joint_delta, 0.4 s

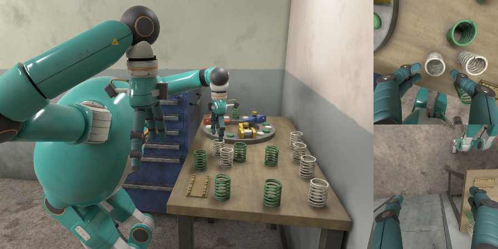R joints 109 120 -44 113 124 -115 -58, 328 -418 1069, 0 0 -100, 0 100 0, 126, tips 0 -75 146, 12 74 147, -12 74 147. L joints 113 64 -62 118 -79 98 8, 441 129 903, 0 1 -100, 30 -95 -1, 57, tips 0 38 146, 12 -36 147, -12 -36 147. Torso joints 352. Base. Camera 503 -920 1287, -17 93 -31, 98 17 -2

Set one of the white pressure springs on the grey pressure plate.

L488503497505488490499493t500493499i500505499m500506500 B500500500
